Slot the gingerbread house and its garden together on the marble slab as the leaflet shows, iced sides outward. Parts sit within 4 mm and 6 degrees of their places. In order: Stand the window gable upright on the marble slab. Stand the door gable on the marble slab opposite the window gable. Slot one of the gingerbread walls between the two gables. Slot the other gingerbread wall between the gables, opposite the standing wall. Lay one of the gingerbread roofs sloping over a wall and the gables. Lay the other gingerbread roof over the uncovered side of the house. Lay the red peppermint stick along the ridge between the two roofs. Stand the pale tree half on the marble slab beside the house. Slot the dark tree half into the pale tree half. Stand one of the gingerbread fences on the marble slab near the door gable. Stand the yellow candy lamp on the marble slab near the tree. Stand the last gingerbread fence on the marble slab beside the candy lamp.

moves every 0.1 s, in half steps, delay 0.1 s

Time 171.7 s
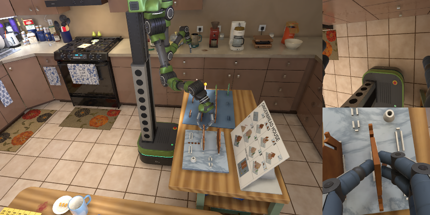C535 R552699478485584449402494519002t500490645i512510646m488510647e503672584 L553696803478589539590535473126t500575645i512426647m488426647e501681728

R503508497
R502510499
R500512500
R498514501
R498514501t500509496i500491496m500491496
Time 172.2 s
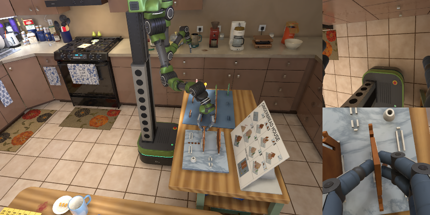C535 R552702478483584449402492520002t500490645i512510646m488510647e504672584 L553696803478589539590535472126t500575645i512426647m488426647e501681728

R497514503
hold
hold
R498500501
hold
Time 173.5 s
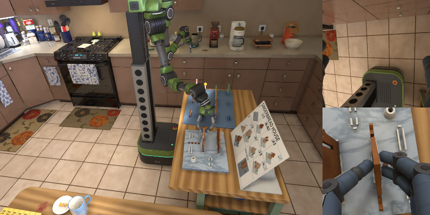C535 R552704478483584449402492520009t500487645i512512646m488512646e504672584 L553696803478589539590535472126t500575645i512426647m488426647e501681728

Rt500494500
Ri500503500m500503500
hold
R500492506
R503478513
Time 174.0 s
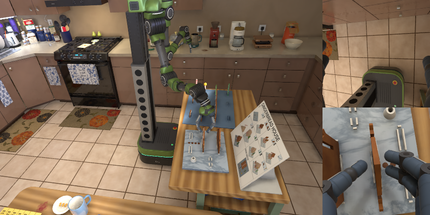C535 R552704478483584449402492520024t500479645i512520647m488520647e504672584 L553696803478589539590535473126t500575645i512426647m488426647e501681728

R505464525t500498500i500502500m500502500
R509452538501500502500
R511456559503502500500
R512470585504502499500
R515488609509504498500
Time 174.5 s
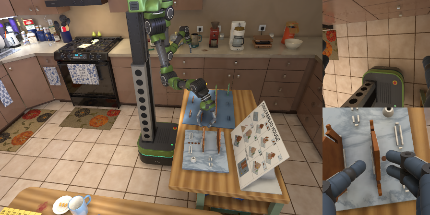C535 R554698484483585450402492520027t500477645i512521647m488521647e504673586 L553696803478589539590535473126t500575645i512426647m488426647e501681728

R516504626510504497500
R515514634511506498500
R514518639513506497500
R512520640513506497500
R512520640512504495500
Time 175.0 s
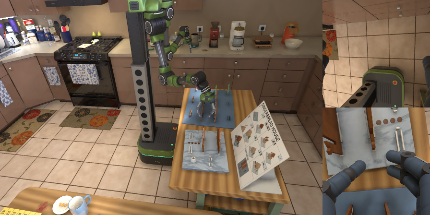C535 R557699508483588456403492522028t500477645i512522647m488522647e501678599 L553696803478589539590535473126t500575645i512426647m488426647e501681728

R513520641512504495500
R513520641512504495500
R514520639513504497500
R513526634513504497500
R512526619513502497500
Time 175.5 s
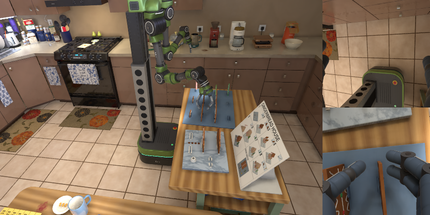C535 R560703535484592463403493524028t500477645i512522647m488522647e493681613 L553696803478589539590535472126t500575645i512426647m488426647e501681728

R510524594510502497500
R508518564
hold
hold
hold
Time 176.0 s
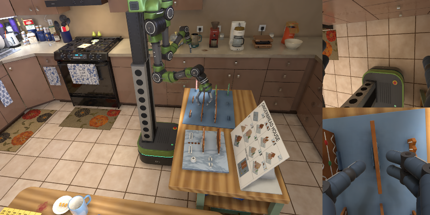C535 R562707550485593468403494525028t500477645i512522647m488522647e487681619 L553696803478589539590535472126t500575645i512426647m488426647e501681728

hold
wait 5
R496514493
R493530485
R490544479502500499500
R489550478
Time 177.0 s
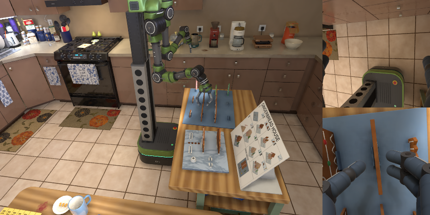C535 R562709549485594468403493525028t500477645i512522647m488522647e486681619 L553696803478589539590535472126t500575645i512426647m488426647e501681728

R489550481
R490544485
R492530491499500498500
R496516495
hold
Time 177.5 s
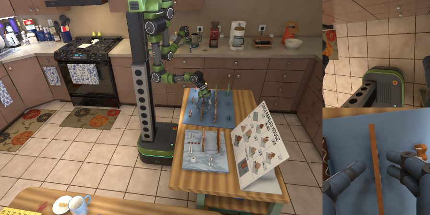C535 R561717546486594469403494525028t500477645i512522647m488522647e485681620 L553696803478589539590535472126t500575645i512426647m488426647e501681728

Rt500504500i500496500m500496500
Ri500495500m500495500
Rt500504500i500495500m500495500
Rt500504500i500495500m500495500
Rt500504500i500495500m500495500
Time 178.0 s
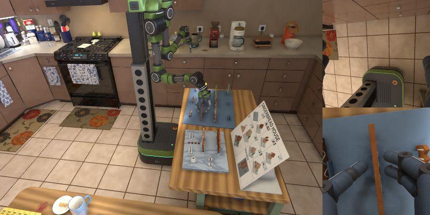C535 R561718546486594468403494525020t500481645i512518647m488518647e485681620 L553696803478589539590535472126t500575645i512426647m488426647e501681728

Rt500504500i500495500m500495500
Rt500504500i500495500m500495500
Rt500504500i500495500m500495500
Rt500504500i500495500m500495500
Rt500504500i500495500m500495500
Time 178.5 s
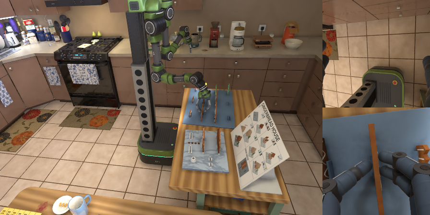C535 R561718546486594468403494525008t500486645i512511647m488511647e485681620 L553696803478589539590535472126t500575645i512426647m488426647e501681728

Rt500499500i500497500m500499500
Rt500503499i500498499m500497499
Rt500506497i500496497m500495497
Rt500508496i500496497
Rt500508497i500495498m500495498
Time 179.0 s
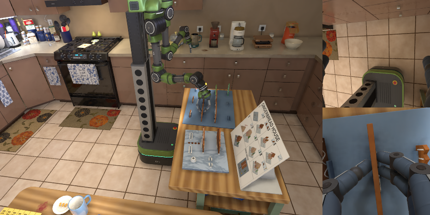C535 R561718546486594468403494525004t500487645i512508647m488508647e485681620 L553696803478589539590535472126t500575645i512426647m488426647e501681728

hold
Rt500506498i500494498m500494498
hold
hold
R497488500
R497474500
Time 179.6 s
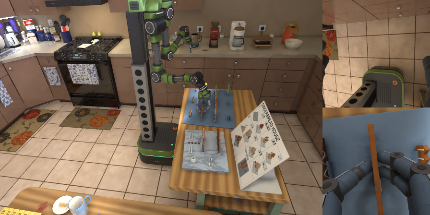C535 R561718546486594468403494525003t500489645i512508647m488508647e485681620 L553696803478589539590535472126t500575645i512426647m488426647e501681728

R497460500
R497452500
R497456500
R498460501
R500462500
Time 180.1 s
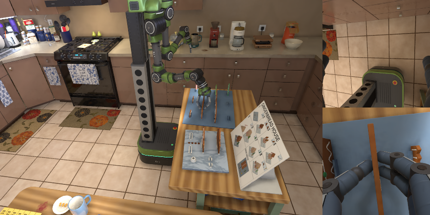C535 R561711546486594468403494525003t500489645i512508646m488508647e486681619 L553696803478589539590535472126t500575645i512426647m488426647e501681728

R500464500
R499468498
R497476500
hold
hold
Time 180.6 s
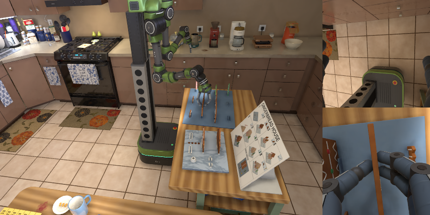C535 R561705546486594468403495525003t500489645i512508646m488508647e487681618 L553696803478589539590535472126t500575645i512426647m488426647e501681728

hold
hold
B500499500
B500496498
B500490495
B501483492
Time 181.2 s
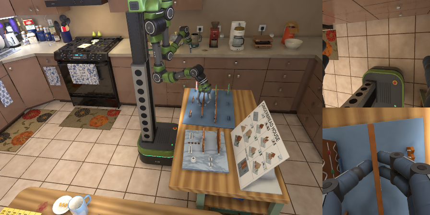C535 R560705545486594468403494526003t500489645i512508646m488508647e487681617 L553697803478589539590535472126t500575645i512426647m488426647e501681727

B501475489
B501468485
B501461481
B502455479
B502450476
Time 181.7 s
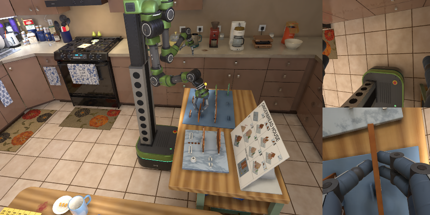C535 R551705525484594469405494530003t500489645i512508646m488508647e483681604 L557696783480589540588535468126t500575645i512426647m488426647e501681713

B502445474
B501440471
B501435469
B501432467
B501429466
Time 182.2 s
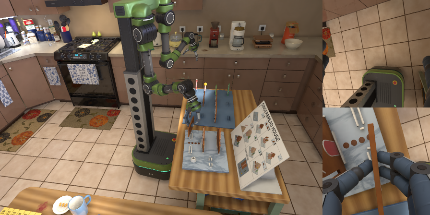C535 R531705489481594470408494540003t500489645i512508646m488508647e471681575 L562697745484589542584535459126t500575645i512426647m488426647e500681681

B501427465
B501425465
B502425465
B502425465
B501426464
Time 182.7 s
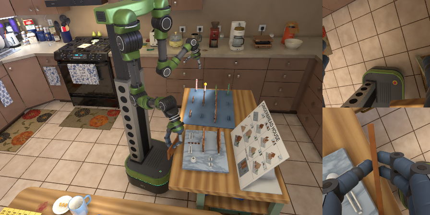C535 R500705446478594473414494551003t500489645i512508646m488508647e452681539 L563696696489589544579535449126t500575645i512426647m488426647e494681641

B501428465
B501430466
B502433468
B501437470
B501442472
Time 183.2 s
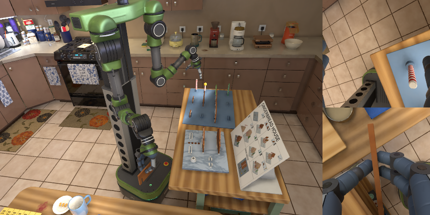C535 R466705408475594476421494561003t500489645i512508646m488508647e429681507 L558696649494589545572535440126t500575645i512426647m488426647e483681603

B501446474
B502451477
B502458480
B501464483
B501471486
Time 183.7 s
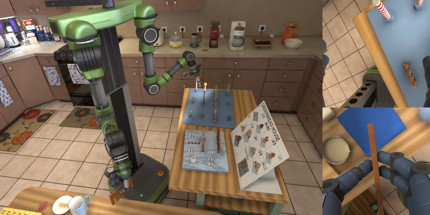C535 R439705385473594478426494567003t500489645i512508646m488508647e410681485 L551696617498589545567535434126t500575645i512426647m488426647e472681576

B501478490
B501486493
B500493496
hold
hold
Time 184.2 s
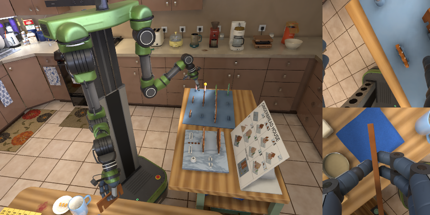C535 R430705378473594479428494569003t500489645i512508646m488508647e402681477 L549696606500589545565535432126t500575645i512426647m488426647e467681566

hold
hold
hold
R511498506500494500500
R528496518500486500500
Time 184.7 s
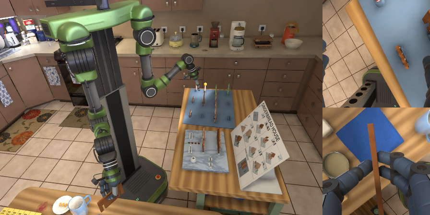C535 R430705378472594479428494569003t500489645i512508646m488508647e402681477 L549696607499589545565535432126t500575645i512426647m488426647e467681566

R557492535500474500500
R581490551503462500500
R600488561503454500500
R609486565503450500500
R613486567502448499500
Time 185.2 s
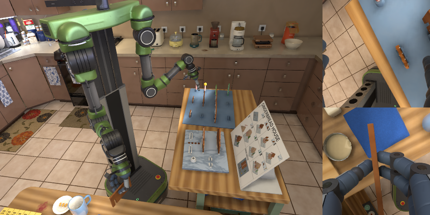C535 R443704386477594475416493553003t500489645i512508646m488508647e401681479 L549696607499589545565535432126t500575645i512426647m488426647e467681566

R613484567502446499500
R612484569502446499500
R612484569503446497500
R612486569503446497500
R612486569503446497500
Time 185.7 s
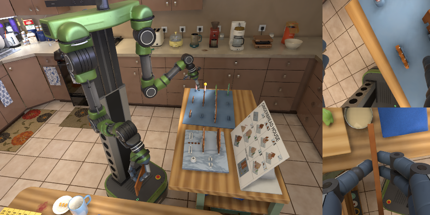C535 R465701398487594469402493521003t500489645i512508646m488508647e402681478 L549696607500589545565535432126t500575645i512426647m488426647e467681566

R611486571502446499500
R611484571502448499500
R609484572502448499500
R611484574502448499500
R611484574502446499500
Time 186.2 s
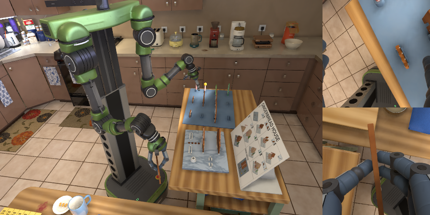C535 R487698411498594467401493486003t500489645i512508646m488508647e408681475 L549696607499589545565535432126t500575645i512426647m488426647e467681566

R611484574502446499500
R611484574502446499500
R611484574502446499500
R611484576502446499500
R611484576500446497500
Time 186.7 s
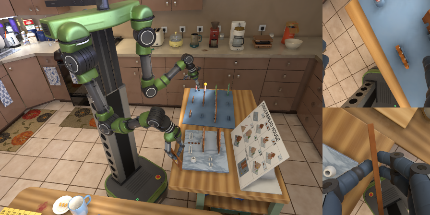C535 R509696425510594469412493452003t500489645i512508646m488508647e418679471 L549696607499589545565535432126t500575645i512426647m488426647e467681566

R611482576500448497500
R611482576500448497500
R610480579500448497500
R610480579502446499500
R608480579502446499500
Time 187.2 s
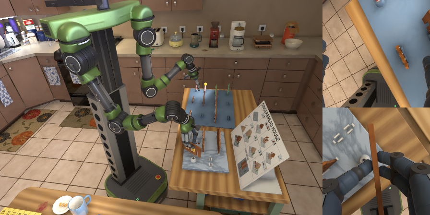C535 R531693440521594474434494425003t500489645i512508646m488508647e432675468 L549696607499589545565535432126t500575645i512426647m488426647e467681566

R609480578500446497500
R606482577500446497500
R606484577500448497500
R597488573500450497500
R587492565500454497500
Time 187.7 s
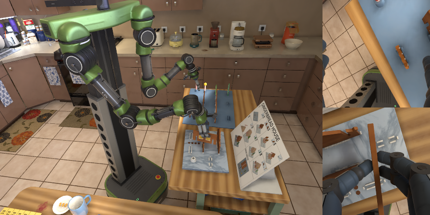C535 R553690455529594483464494407003t500489645i512508646m488508647e449666468 L549696607499589545565535432126t500575645i512426647m488426647e467681566

R560506546502466499500
R533518527500480500500
R513520512500490500500
R501512504
hold
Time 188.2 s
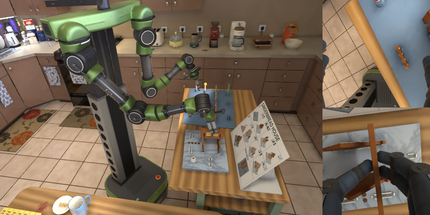C535 R563692462532594488482494402003t500489645i512508647m488508647e460659468 L549696607499589545565535432126t500575645i512426647m488426647e467681566

hold
hold
R500500500
R503504500497500500500m500493497
R502510499
R500516500
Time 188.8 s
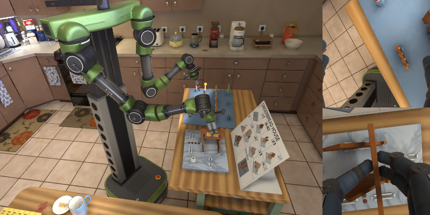C535 R563693462532594488482494402003t500489645i512508647m488508647e460659468 L549696607499589545565535432126t500575645i512426647m488426647e467681566

R497526500
R496534501
R496540501
R497540500
R497542500
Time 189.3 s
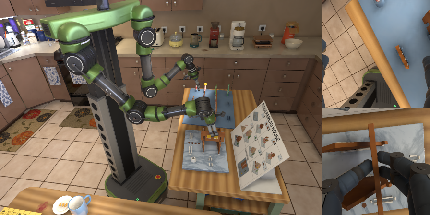C535 R564698462532594487482493402003t500488645i512508647m488508647e459660469 L549696607499589545565535432126t500575645i512426647m488426647e467681566

R497540500
R496538498
R496532498
R493532498
R492532499
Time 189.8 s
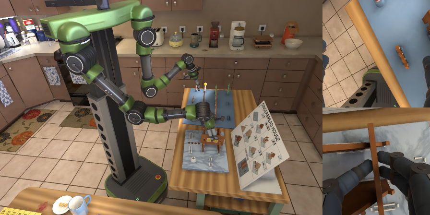C535 R564705462533594487482493402003t500489645i512508646m488508646e458660469 L549696607499589545565535432126t500575645i512426647m488426647e467681566

R493526498
hold
R492512499
hold
hold
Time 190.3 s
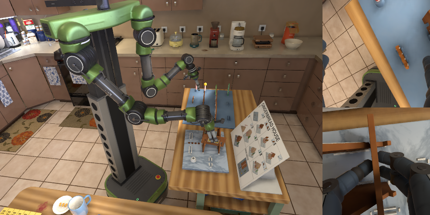C535 R564708462533594487482493402003t500489645i512508646m488508646e458661469 L549696607499589545565535432126t500575645i512426647m488426647e467681566

R490498501
R491486502
R493474501
R494462500
R497452500
R497450500
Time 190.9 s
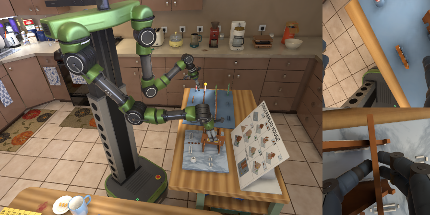C535 R564706462532594487482493402003t500488645i512508646m488508646e458661469 L549696607499589545565535432126t500575645i512426647m488426647e467681566

R497454500
R497460500
R497472500
hold
hold
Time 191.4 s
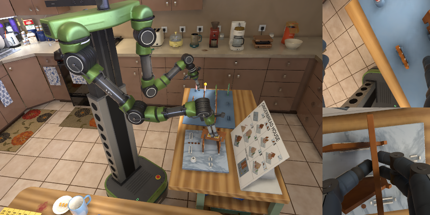C535 R564698462532594487482493402003t500488645i512508646m488508646e459660469 L549696607499589545565535432126t500575645i512426647m488426647e467681566

hold
hold
R494496500500500497500
R493494501499500493500
R487492500498498486500
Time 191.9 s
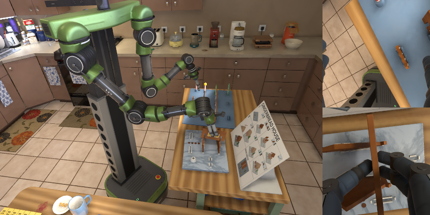C535 R564697462532594487482493402003t500488645i512508646m488508646e459660469 L549696607499589545565535432126t500575645i512426647m488426647e467681566

R486490502497498479500
R484490500497498479500
R487492500497498481500
hold
hold
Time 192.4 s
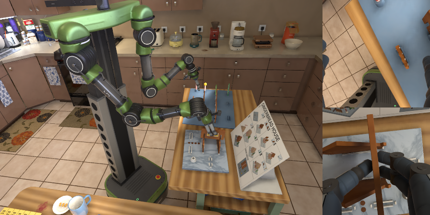C535 R562695462542590486482493402003t500488645i512508646m488508646e453665470 L549696607499589545565535432126t500575645i512426647m488426647e467681566

hold
hold
hold
hold
R497506503500500497500
R498514504
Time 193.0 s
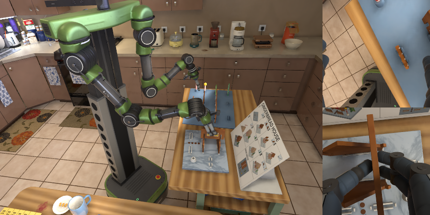C535 R562695462545588486483493402003t500488645i512508646m488508646e452665470 L549696607499589545565535432126t500575645i512426647m488426647e467681566

R498526504
R498534501
R497540500
R497544500
R497544500
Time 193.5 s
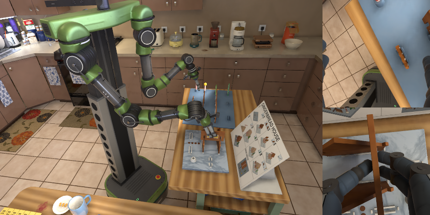C535 R562700463546588486482494402003t500488645i512508646m488508646e450666470 L549696607499589545565535432126t500575645i512426647m488426647e467681566

R496544501
R496540501
R494536500
R494536500
R499526498
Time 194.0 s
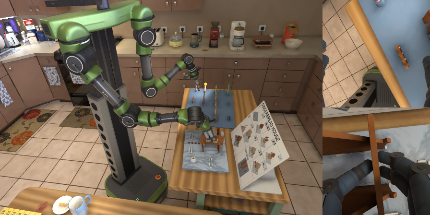C535 R562708463546588486482494402003t500489645i512509647m488508646e449667471 L549696607500589545565535432126t500575645i512426647m488426647e467681566

R499516498
R497508500
hold
hold
hold
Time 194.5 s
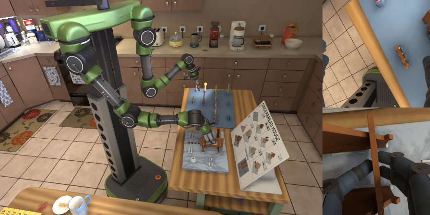C535 R562712463546588486482494402003t500489645i512509647m488508646e449667471 L549696607499589545565535432126t500575645i512426647m488426647e467681566

R497508500
R497520500
R497530500
R496534498
R496532498
R497526500
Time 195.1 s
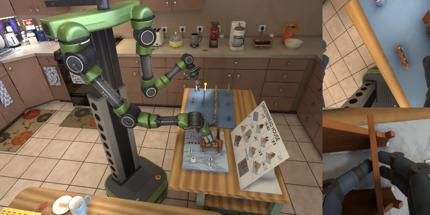C535 R562716463546588486483494402003t500489645i512509647m488508646e449667471 L549696607499589545565535432126t500575645i512426647m488426647e467681566

R497518500
hold
hold
R497506500499500498500
hold
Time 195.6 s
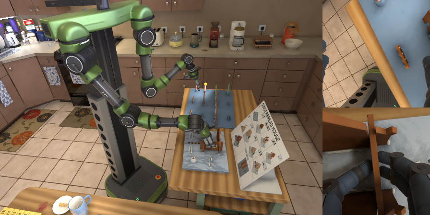C535 R562719463545588487483495402003t500489645i512509647m488508646e449667470 L549696607500589545565535432126t500575645i512426647m488426647e467681566

hold
Rt500504499i500495498m500495498
Rt500501499i500498499m500498499
Rt500499500i500501500m500501500
Rt500498500i500502500m500502500
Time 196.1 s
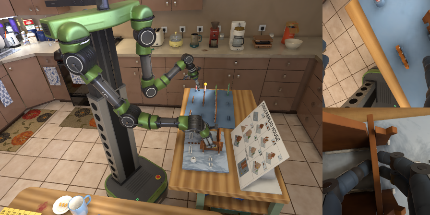C535 R562719462545588488483495402004t500488645i512509647m488508646e449667470 L549696607499589545565535432126t500575645i512426647m488426647e467681566

Rt500497500i500504500m500504500
Rt500496500i500505500m500505500
Rt500491500i500509500m500509500
Ri500508500m500508500
Rt500493500
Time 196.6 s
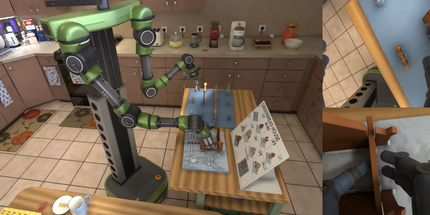C535 R562719462546588488483495402018t500481645i512516647m488516646e449667470 L549696607499589545565535432126t500575645i512426647m488426647e467681566

Rt500496500
R497502500 Lt500496500i500504500m500504500
R498488501 L503502497499496498500t500488500i500512500m500512500
R503470500 L511506491499490496500t500488500i500512500m500512500
R506444500 L524510482498482491500t500489500i500511500m500511500
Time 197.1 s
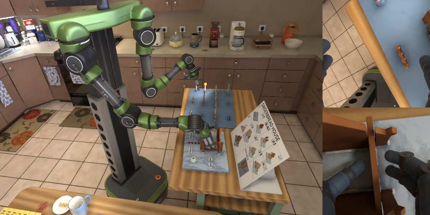C535 R562718462545588488483495402028t500475645i512520647m488520647e449667470 L549697607499589545565534432116t500568646i512434647m488434647e467681566

R503424495499502498500t500502500 L536514477497472487500t500489500i500511500m500511500
R483418475501512502500t500504500 L543518471494466484500t500489500i500511500m500511500
R455426451502522506500 L549522468493462482500t500489500i500511500m500511500
R423440432505532509500 L551522467492462481500t500489500i500511500m500511500
R399454423505538509500 L551524467493462480500t500489500i500511500m500511500
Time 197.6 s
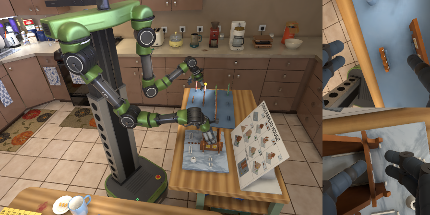C535 R560706459544589485477495403024t500479645i512520647m488520647e449667470 L557700602498591542580527446084t500551646i512450647m488450647e468681567

R381468423505540509500 L549524465493462480500t500489500i500511500m500511500
R369480428503540510500 L549524465493462480500t500489500i500512500m500512500
R362488434503540510500 L549524468493462480500t500489500i500512500m500512500
R360494438502540509500 L548524470493464480500t500488500i500512500m500512500
R358498443501540510500 L539520475494470484500t500488500i500512500m500512500
